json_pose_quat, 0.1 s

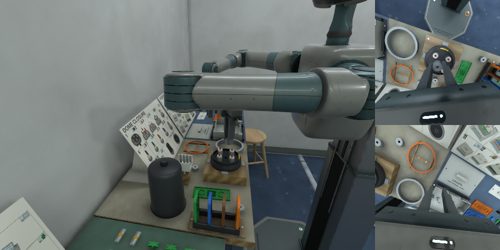R 505 -304 168, 0 0 -100, 34 -94 0, 30. L 384 -17 163, 1 0 -100, -44 90 0, 29. Base. Camera 373 785 601, 22 -88 -41, -97 -22 -4
{"right": {"position": [0.505, -0.304, 0.168], "rotation": [0.000, -0.985, -0.171, -0.001], "gripper": 0.030}, "left": {"position": [0.384, -0.017, 0.163], "rotation": [0.003, -0.227, 0.974, 0.001], "gripper": 0.029}, "base": [0.000, 0.000, 0.000]}

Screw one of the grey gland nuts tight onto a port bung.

{"right": {"position": [0.505, -0.303, 0.168], "rotation": [0.000, -0.985, -0.171, -0.002]}, "left": {"position": [0.366, -0.031, 0.133], "rotation": [0.000, -0.283, 0.959, 0.002], "gripper": 0.018}}
